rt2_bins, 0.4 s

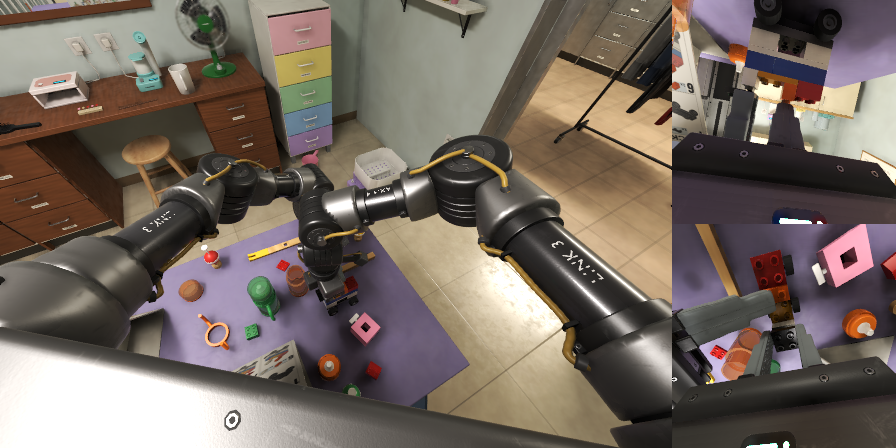R 383 82 115, 0 0 -100, -81 -59 0, 31. L 422 50 121, -72 -52 -45, 59 -81 0, 0. Base. Camera 124 12 751, 60 10 -80, 16 -99 0

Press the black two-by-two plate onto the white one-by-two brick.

0 127 127 126 128 126 126 255 128 128 128 128 128 128 255 128 128 128
